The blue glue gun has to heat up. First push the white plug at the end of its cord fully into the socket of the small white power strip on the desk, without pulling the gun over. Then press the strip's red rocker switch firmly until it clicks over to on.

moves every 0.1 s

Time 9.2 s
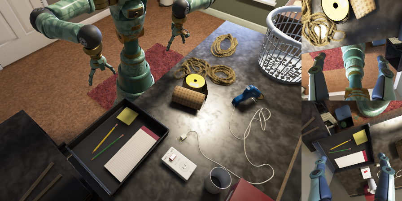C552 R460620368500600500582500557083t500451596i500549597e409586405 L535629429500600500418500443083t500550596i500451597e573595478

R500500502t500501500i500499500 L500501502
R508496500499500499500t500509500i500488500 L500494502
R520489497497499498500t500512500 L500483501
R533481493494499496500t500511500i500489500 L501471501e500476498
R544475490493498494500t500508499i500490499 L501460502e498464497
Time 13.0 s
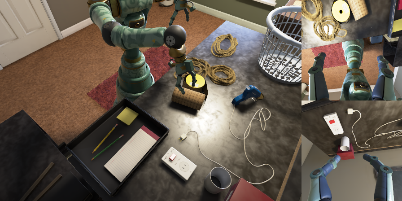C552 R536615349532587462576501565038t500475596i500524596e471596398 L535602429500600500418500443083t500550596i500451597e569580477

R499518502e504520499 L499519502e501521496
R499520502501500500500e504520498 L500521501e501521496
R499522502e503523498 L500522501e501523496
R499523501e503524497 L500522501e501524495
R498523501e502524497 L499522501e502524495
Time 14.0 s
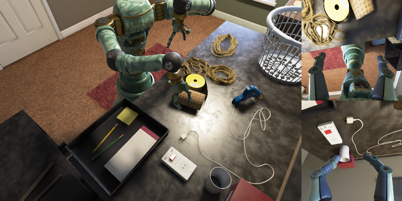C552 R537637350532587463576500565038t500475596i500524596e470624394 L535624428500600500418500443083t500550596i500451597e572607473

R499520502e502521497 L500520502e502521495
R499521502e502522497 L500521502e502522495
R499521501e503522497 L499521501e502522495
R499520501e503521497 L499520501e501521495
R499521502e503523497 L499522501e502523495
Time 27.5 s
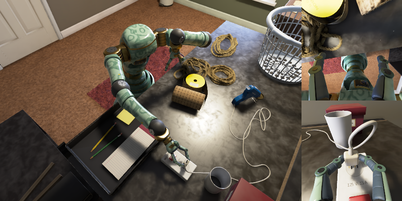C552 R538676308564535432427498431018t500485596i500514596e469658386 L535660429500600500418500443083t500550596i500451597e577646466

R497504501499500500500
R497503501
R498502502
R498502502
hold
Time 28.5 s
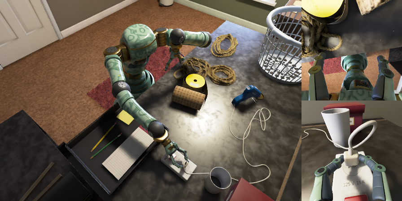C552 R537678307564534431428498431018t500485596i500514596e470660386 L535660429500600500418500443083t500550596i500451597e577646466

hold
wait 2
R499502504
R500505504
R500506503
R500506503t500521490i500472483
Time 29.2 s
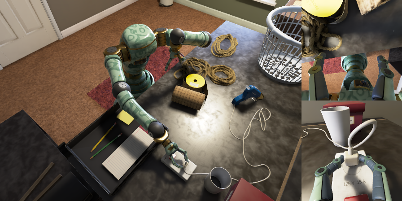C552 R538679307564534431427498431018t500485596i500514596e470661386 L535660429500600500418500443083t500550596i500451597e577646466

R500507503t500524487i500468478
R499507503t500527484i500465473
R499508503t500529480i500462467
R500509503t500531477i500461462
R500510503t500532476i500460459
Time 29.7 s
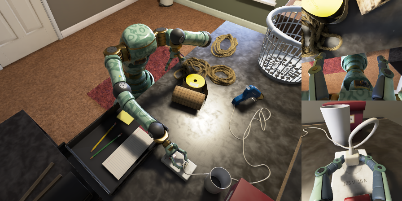C552 R538680307565533431427498431017t500486595i500514596e471662386 L535660429500600500418500443083t500550596i500451597e577646466

R499511503t500531477
hold
hold
hold
R499503503
R498500503t500525485i500464472
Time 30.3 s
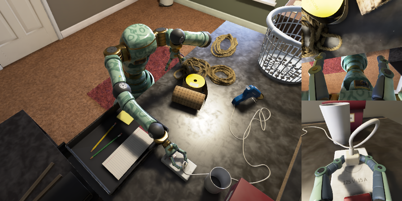C552 R538681307564534431427498431017t500486595i500514596e470662386 L535660429500600500418500443083t500550596i500451597e577646466

R498500503t500509496i500484494
Rt500499500i500501500
R499500503t500497500i500503500
Rt500496500i500505500
Rt500492501i500509500
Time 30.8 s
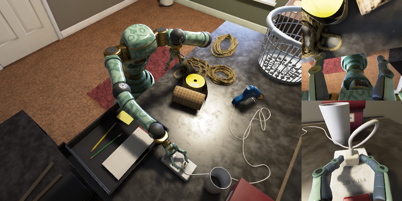C552 R538681307564534431427498431025t500482595i500518596e470662386 L535660429500600500418500443083t500550596i500451597e577646466

Rt500491501
Rt500495501i500505500
hold
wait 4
R493492512
R486484520501501500500
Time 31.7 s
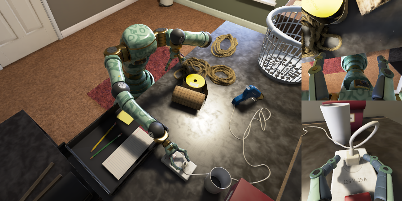C552 R537679308564534431428498431038t500475596i500524596e467658386 L535660429500600500418500443083t500550596i500451597e577646466

R484478521509507502500
R489476519518514504500
R494486516523518506500
R498501512524520506500
R500516509520518505500
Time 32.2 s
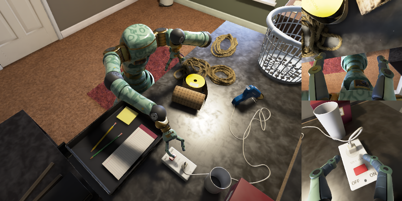C552 R532672316543560432412510453038t500476596i500524596e465646388 L535660429500600500418500443083t500550596i500451597e577646466

R499524506513513504500
R498521503506507502500
R497515501
R498510501500500500500
R498508501
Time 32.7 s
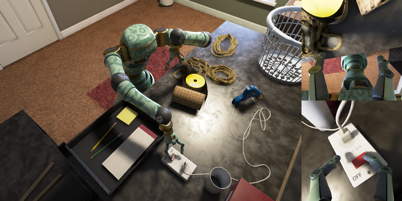C552 R531681317532570436407512466037t500475596i500524596e470649388 L535660429500600500418500443083t500550596i500451597e577646466

R499509501
R499510502
hold
Ri500502502
R500509502
Ri500503503
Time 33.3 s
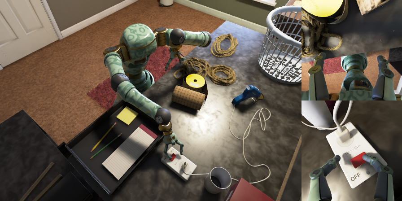C552 R530682317532569435407511466037t500475596i500523595e470650388 L535660429500600500418500443083t500550596i500451597e577646466

R500508502
R501499503i500503503
R502489504i500503503
R500473507
R496460512i500499500e496476506
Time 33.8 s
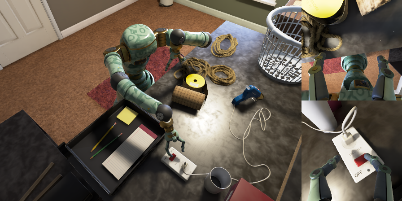C552 R531674319532570436407512466040t500475596i500526598e470647388 L535660429500600500418500443083t500550596i500451597e577646466

R493457516i500498499
R492460516
R493468514i500499499
R495478511
R497488506
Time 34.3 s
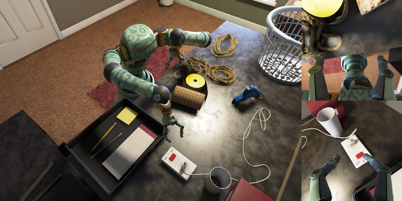C552 R528656325532570436407512466038t500475596i500524597e464636391 L535660429500600500418500443083t500550596i500451597e577646466

R498497503
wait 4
R500501502
hold
R500501503
hold
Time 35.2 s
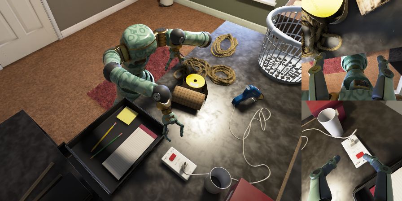C552 R528656325532570436407512466038t500475596i500524597e464636391 L535660429500600500418500443083t500550596i500451597e577646466

hold
hold
hold
hold
hold
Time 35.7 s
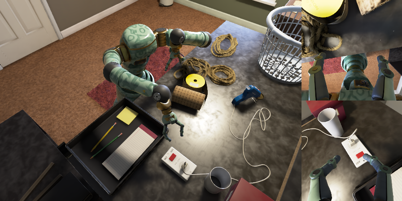C552 R528656325532570436407512466038t500475596i500524597e464636391 L535660429500600500418500443083t500550596i500451597e577646466

hold
hold
hold
hold
hold
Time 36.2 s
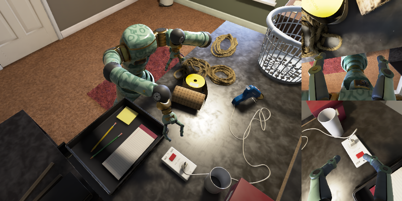C552 R528656325532570436407512466038t500475596i500524597e464636391 L535660429500600500418500443083t500550596i500451597e577646466

done
